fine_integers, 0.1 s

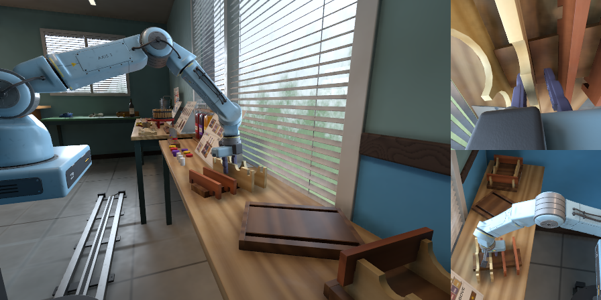R 676 7 782, 3 -10 -99, -96 -28 0, 28. Camera 376 -738 1025, 33 92 -21, 94 -34 0
67621,711,78185,24658,-18452,1265,2758

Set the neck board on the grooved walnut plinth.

67625,707,78284,24658,-18452,1264,0
